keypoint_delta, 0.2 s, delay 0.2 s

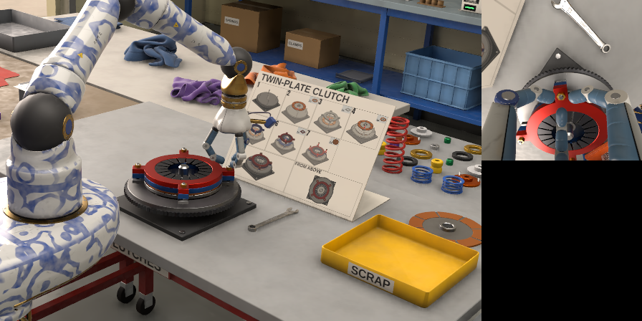R 13 704 1720, -1 100 0, -57 0 -82, 24, tips 0 -20 132, 17 10 133, -18 10 133. Base. Camera 822, 2 37 93, 100 -6 0

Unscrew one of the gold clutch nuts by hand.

R500515500496500494505500507t500505500i496497500m504498500 B500500500
